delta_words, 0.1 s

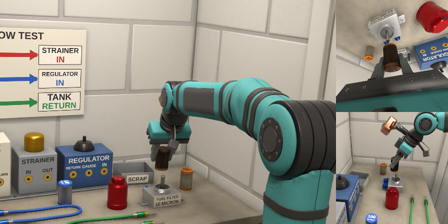R 11 448 1408, -17 87 47, -94 0 -33, 37. Camera 580, 2 22 98, 100 -7 0

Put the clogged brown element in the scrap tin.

R left 24 up 4 away 44 tipaway 1 ccw 1 close 10
